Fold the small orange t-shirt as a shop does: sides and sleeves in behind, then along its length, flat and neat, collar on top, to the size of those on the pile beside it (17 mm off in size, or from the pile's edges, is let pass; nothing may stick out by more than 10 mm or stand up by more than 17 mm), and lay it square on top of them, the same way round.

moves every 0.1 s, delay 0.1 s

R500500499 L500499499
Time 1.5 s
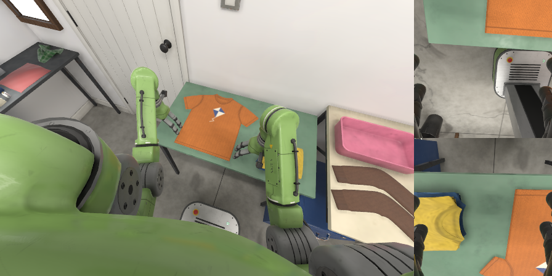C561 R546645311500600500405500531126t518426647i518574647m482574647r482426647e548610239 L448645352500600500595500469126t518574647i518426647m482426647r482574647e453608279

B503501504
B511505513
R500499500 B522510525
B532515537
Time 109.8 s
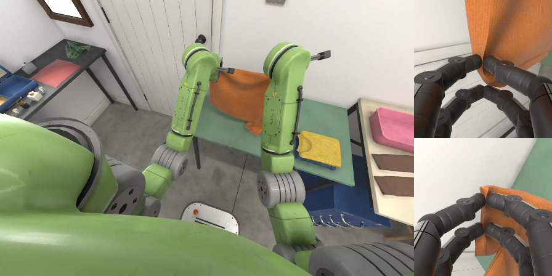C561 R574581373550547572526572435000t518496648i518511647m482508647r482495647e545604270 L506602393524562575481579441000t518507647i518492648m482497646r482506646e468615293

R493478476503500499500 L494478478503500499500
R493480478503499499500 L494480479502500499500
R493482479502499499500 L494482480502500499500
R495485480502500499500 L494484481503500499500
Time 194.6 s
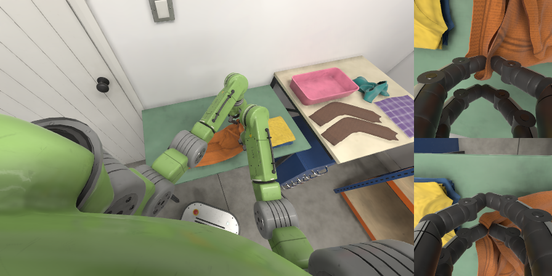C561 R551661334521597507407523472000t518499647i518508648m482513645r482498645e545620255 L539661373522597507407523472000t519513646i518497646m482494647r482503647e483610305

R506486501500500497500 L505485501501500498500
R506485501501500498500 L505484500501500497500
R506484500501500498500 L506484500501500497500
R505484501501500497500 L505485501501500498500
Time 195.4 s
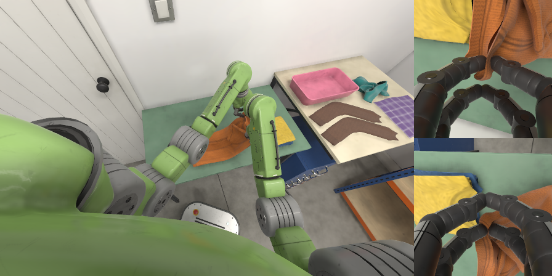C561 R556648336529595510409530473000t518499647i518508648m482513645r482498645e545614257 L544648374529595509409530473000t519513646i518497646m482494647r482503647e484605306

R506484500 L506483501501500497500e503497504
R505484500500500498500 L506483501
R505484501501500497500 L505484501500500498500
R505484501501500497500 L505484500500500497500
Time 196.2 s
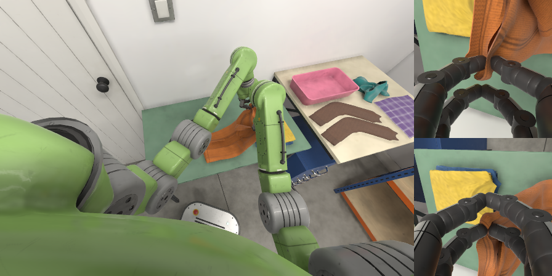C561 R561634337535593512411536473000t518499647i518508648m482513645r482498645e546607259 L550634376535593511411537473000t519513646i518497646m482494647r482503647e486600308

R504487500500500498500 L504486501501500498500
R504487500501500498500 L504487501501500498500
R503488500501500498500 L503488500
R503488500501500498500 L502488499500500498500
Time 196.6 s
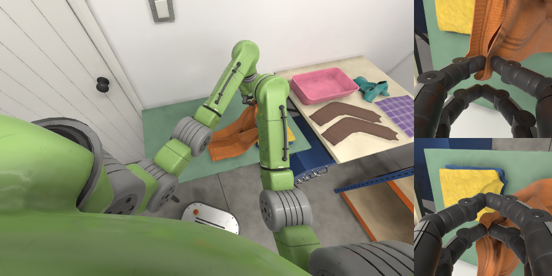C561 R563629337537592512412539474000t518499647i518508648m482513645r482498645e546604260 L551629376537592512412539474000t519513646i518497646m482494647r482503647e487598309

R503489500 L502489500
R503489500500500498500e500499505 L503490500501500498500e501495503
R502491500e500500505 L503491500e502497502
R501492500501500499500e500499503 L502492500e502497502
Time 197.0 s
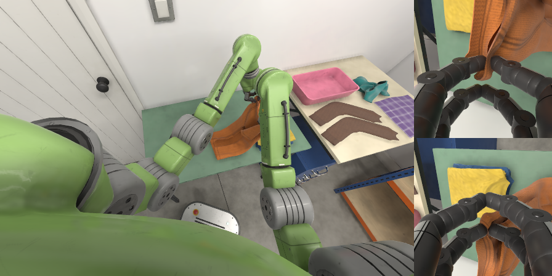C561 R565624338539591513413541474000t518499647i518508648m482513645r482498645e545602261 L553624377539591513413541474000t519513646i518497646m482494647r482503647e487596310

R502492499501500499500e500497502 L501492500500500499500e502496502
R502494499e500497502 L501494499500500499500e501497501
R500496499e500498502 L500495499e501499501
Re500500502
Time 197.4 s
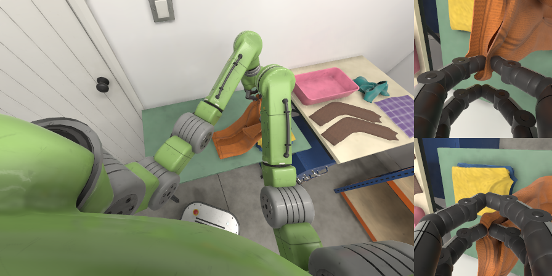C561 R565622338540591513413542474000t518499647i518508648m482513645r482498645e545602262 L554622377540591513413542474000t519513646i518497646m482494647r482503647e488595310

hold
hold
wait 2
R500499498
L499499498
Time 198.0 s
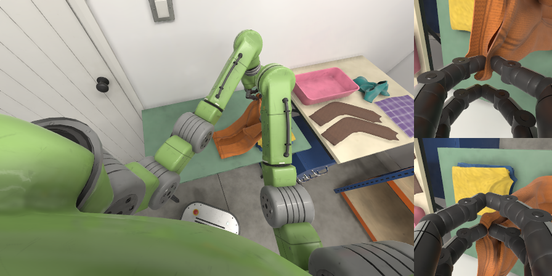C561 R565622338540591513413542474000t518499647i518508648m482513645r482498645e545601262 L554622377540591513413542474000t519513646i518497646m482494647r482503647e488595310

hold
hold
hold
L500499499
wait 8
R501498498500500499500 L501498498
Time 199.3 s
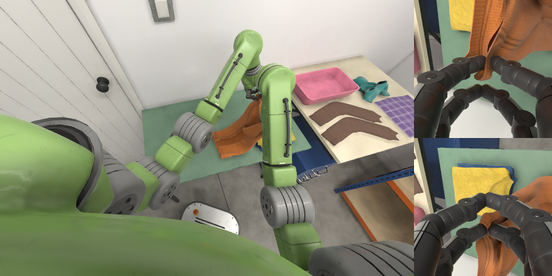C561 R565622338540591513413542474000t518499647i518508648m482513645r482498645e545601262 L554622377540591513413542474000t519513646i518497646m482494647r482503647e488595310

R503496498 L502497498
R504495498 L503497498
R505495498 L505497498500500499500
R506496498 L506496498
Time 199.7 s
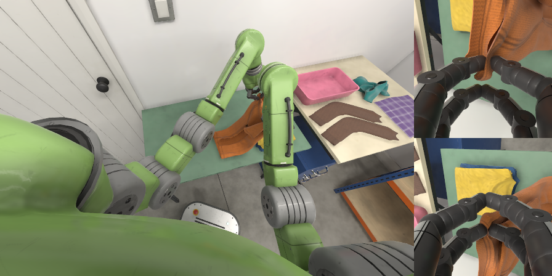C561 R567620338540590513413543474000t518499647i518508648m482513645r482498645e546601261 L555621377541590513413543474000t519513646i518497646m482494647r482503647e489594310

R507495498500500499500 L506495498
R508494498 L507495498501499499500
R508494499 L508495499
R508494500500499499500 L508495500
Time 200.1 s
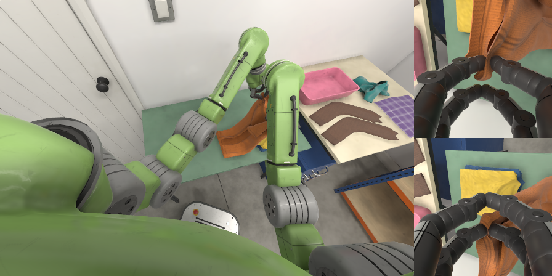C561 R571618338541590513414543474000t518499647i518508648m482513645r482498645e547600262 L559619376541590514414544474000t519513646i518497646m482494647r482503647e490593310

R509494500 L508495500500500499500
R509494501501500499500 L508495500
R508494501 L508495501
R508495501500500499500 L508495501500499499500
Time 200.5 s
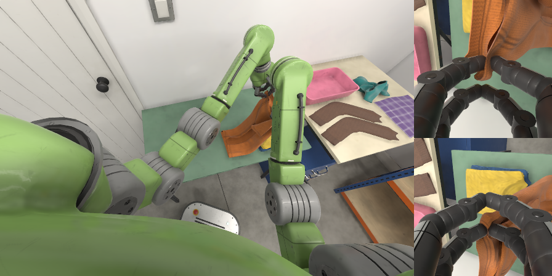C561 R575616338542590514414544474000t518499647i518508648m482513645r482498645e548599263 L563617377542590514414544474000t519513646i518497646m482494647r482503647e492591312

R508496501 L507496500
R507496501 L506496501501500499500
R506496500 L505496501
R504497500500500499500 L504497500500500499500
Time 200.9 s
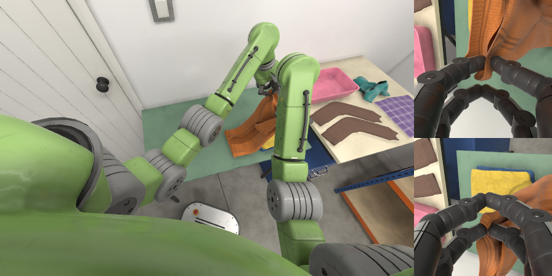C561 R578615339542589514415545473000t518499647i518508648m482513645r482498645e549598264 L566616378543589514415545473000t519513646i518497646m482494647r482503647e494589312

R503498500 L504497500
hold
R500499499
hold
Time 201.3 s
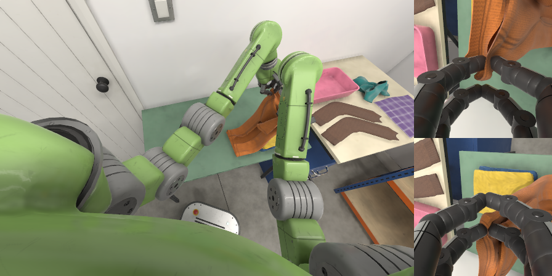C561 R579614339543589514415545473000t518499647i518508648m482513645r482498645e549598264 L567616378543589514415545473000t519513646i518497646m482494647r482503647e495588313

hold
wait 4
B504494500
B513483500
B522471500
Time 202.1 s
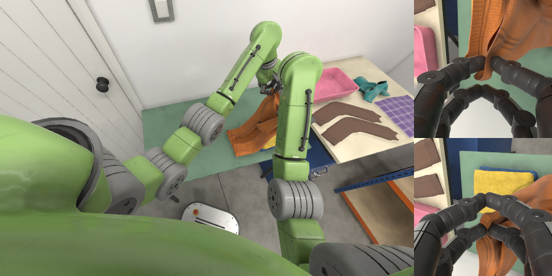C561 R580614340544589514415546473000t518499647i518508648m482513645r482498645e553598266 L568615378544589514415546473000t519513646i518497646m482494647r482503647e499588314

Re500507503 B527462500
B529460499
B526464499
B519475500
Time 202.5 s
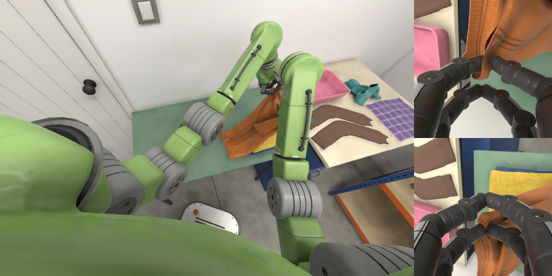C561 R580615340543589513415545473000t518499647i518508648m482513645r482498645e550599265 L567616378543589514415545473000t519513646i518497646m482494647r482503647e496588313

R491495496501499499500 B508489501
hold
hold
hold
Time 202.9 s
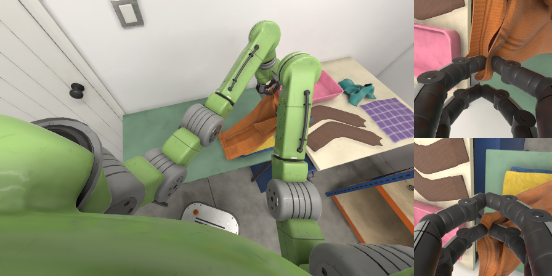C561 R578614339543589515415546473000t518499647i518508648m482513645r482498645e548599264 L565615378543589514415546473000t519513646i518497646m482494647r482503647e493589312

hold
hold
hold
hold
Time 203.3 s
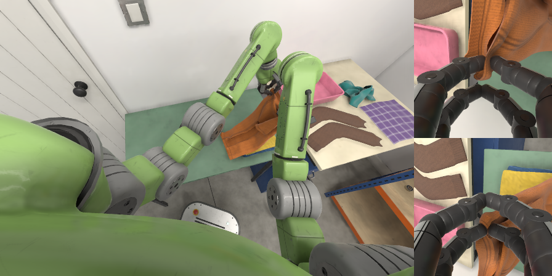C561 R579615340543589514415545473000t518499647i518508648m482513645r482498645e549599265 L567616378543589514415545473000t519513646i518497646m482494647r482503647e495588313

hold
hold
hold
R500500500
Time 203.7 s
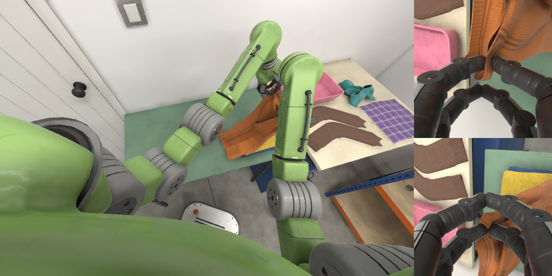C561 R579614339543589515415546473000t518499647i518508648m482513645r482498645e550599265 L567615378543589514415546473000t519513646i518497646m482494647r482503647e495588313

hold
hold
hold
hold
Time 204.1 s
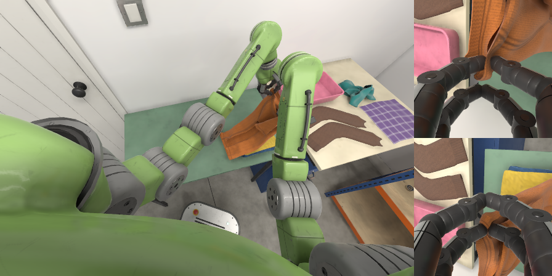C561 R579615340543589514415545473000t518499647i518508648m482513645r482498645e549599264 L567616378543589514415545473000t519513646i518497646m482494647r482503647e495588313

hold
hold
hold
hold
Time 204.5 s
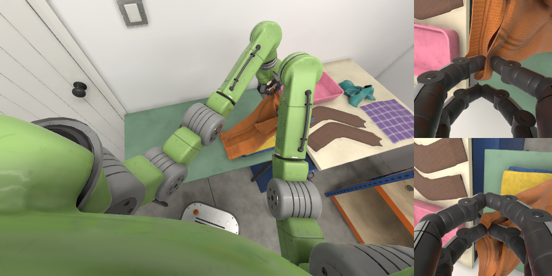C561 R580614340543589515415546473000t518499647i518508648m482513645r482498645e549599265 L567616378543589514415546473000t519513646i518497646m482494647r482503647e495588313

hold
hold
hold
hold
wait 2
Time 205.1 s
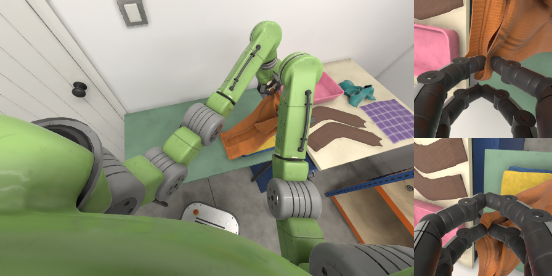C561 R579615340543589514415545473000t518499647i518508648m482513645r482498645e549599265 L567616378543589514415546473000t519513646i518497646m482494647r482503647e495588313

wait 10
R501499499 L501499500
R504499500 L503499500
R506499501 L505499501
R506500502500500499500 L506499502501500499500
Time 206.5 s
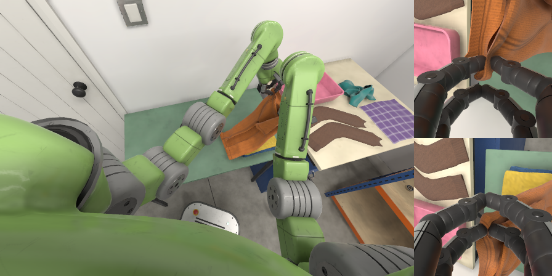C561 R581614340543589514415546473000t518499647i518508648m482513645r482498645e550599265 L569616379543589514415546473000t519513646i518497646m482494647r482503647e496587314

R507500502 L508499502
R508499502501500499500 L508499501500500499500
R509499502 L509499502500500498500
R510499502501500499500 L509500503
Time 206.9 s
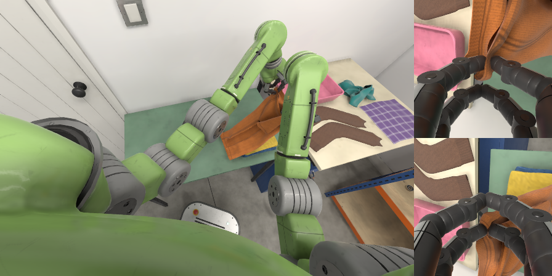C561 R585615341544588515416547473000t518499647i518508648m482512645r482497645e551600267 L573616380545588514416547473000t519513646i518497646m482494647r482503647e498586315

R510499502 L510499503501500499500
R510499503500500498500 L510499502
R510499503 L510499502501500499500
R509500503501500499500 L509499503501499498500
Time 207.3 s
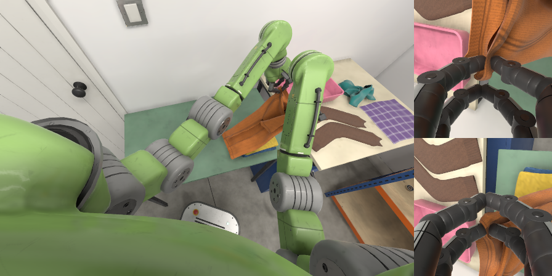C561 R590615343546588515416548473000t518499647i518508648m482513645r482498645e553601269 L577616382546588515416548474000t519513646i518497646m482494647r482503647e501584316

R509499503 L509499503
R509499502 L508499502
R508499501500500499500 L507499501501500499500
R506499501 L506499501
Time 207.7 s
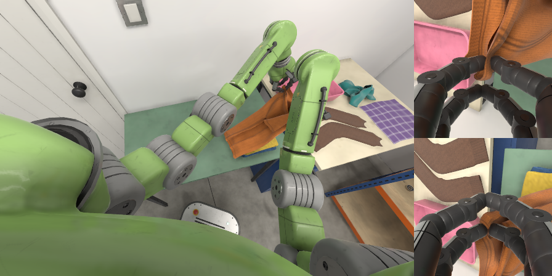C561 R594615344547587515417549473000t518499647i518508648m482513645r482497645e554601270 L581616383547587516417549474000t519513646i518497646m482494647r482503647e503582317

R504498501501500499500 L505499501500500499500
R504498500 L503498501500500499500
R502499500500500499500 L501499500
hold
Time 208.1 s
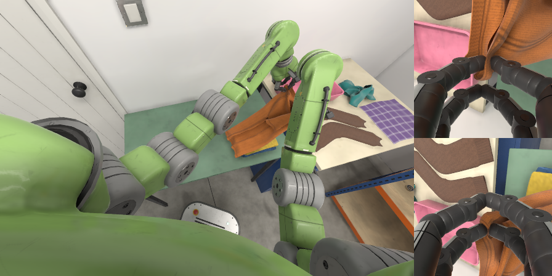C561 R596614345547587516417550474000t518499647i518508648m482513645r482497645e555601271 L584616384548587516418550474000t519513646i518497646m482494647r482503647e504580318

hold
hold
hold
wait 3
R500499499 L500499499
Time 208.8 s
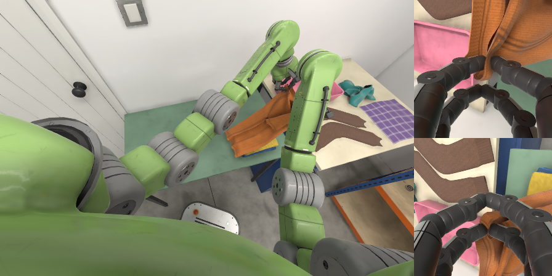C561 R596615345548587515418550474000t518499647i518508648m482513645r482497645e555601271 L584616384548587516418550474000t519513646i518497646m482494647r482503647e504580318

R502499500 L502499500500500499500
R504499500501500499500 L504499501
R505499501 L505499501501500499500
R506499501500500499500 L505498501501500498500
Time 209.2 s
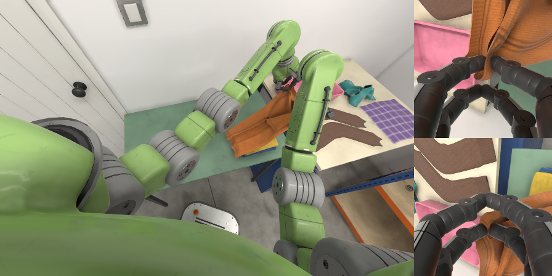C561 R598615346548586516418551474000t518499647i518508648m482513645r482497645e555602271 L586616384548586516418551474000t519513646i518497646m482494647r482503647e505579318

R506499501500500498500 L505500501
R505499501 L506499501
R505499501501500499500 L505499500501500499500
R504499501501500499500 L504498500501500498500
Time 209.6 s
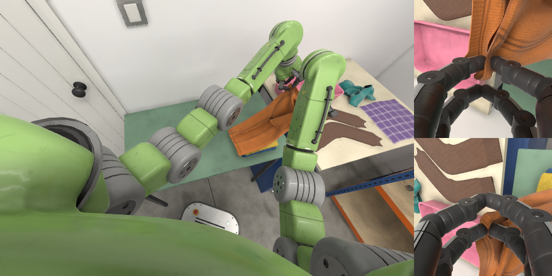C561 R601615347550585516419552474000t518499647i518508648m482513645r482497645e556602272 L589616385550585516419552474000t519513646i518497646m482494647r482503647e506578319

R503499500 L502499500
hold
L499499499
hold
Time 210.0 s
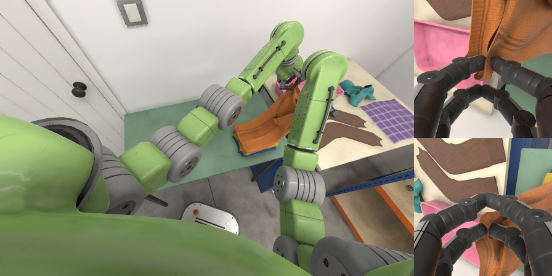C561 R602615347550585517419553474000t518499647i518508648m482513645r482497645e557603273 L590616386551585517419553474000t519513646i518497646m482494647r482503647e506577319

R499499499
hold
hold
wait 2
R498501499 L498501499
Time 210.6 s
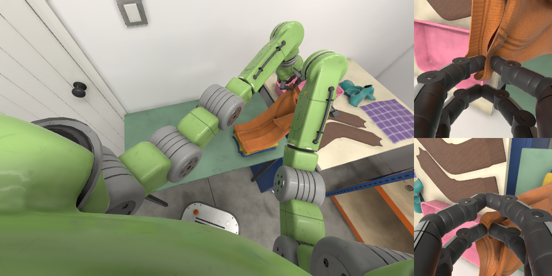C561 R602615347550585517419553474000t518499647i518508648m482513645r482497645e557603273 L590616386551585517419553474000t519513646i518497646m482494647r482503647e506577319

R498504499 L498504499
R499506499 L498505499
R499506499 L498506499
R498507499 L498507499
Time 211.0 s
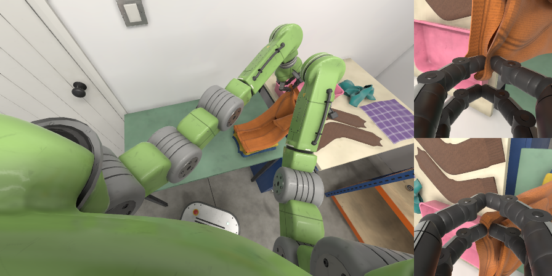C561 R602617347550585517419553474000t518499647i518508648m482513645r482497645e557604272 L590618386551585517419553474000t519513646i518497646m482494647r482503647e506579319

R498507499 L498507499
R498507499 L498507499
R498508499 L498507499
R498509499 L498508499
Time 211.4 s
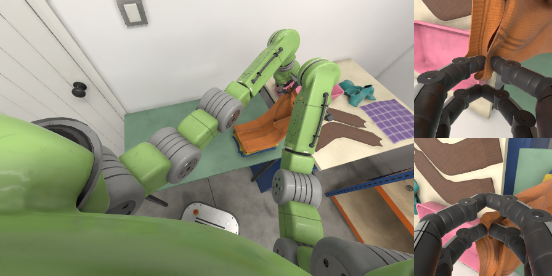C561 R602621347550585517419553474000t518499647i518508648m482513645r482497645e556607271 L590622386551585517419553474000t519513646i518497646m482494647r482503647e506580319

R498509499 L498508499
R498509499 L497509499
R497509499 L497509499
R497509499 L497509499
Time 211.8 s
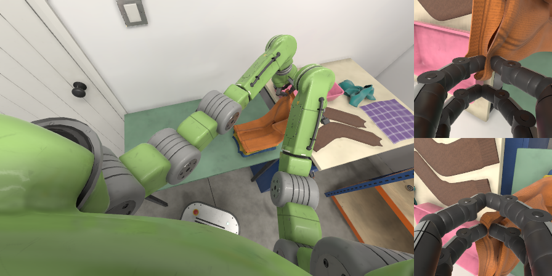C561 R602625347550585517419553474000t518499647i518508648m482513645r482497645e556609270 L589626386551585517419553474000t519513646i518497646m482494647r482503647e505583319

R497510499 L496509499
R497509499 L496509499
R496509499 L496508499
R493509498 L494508498
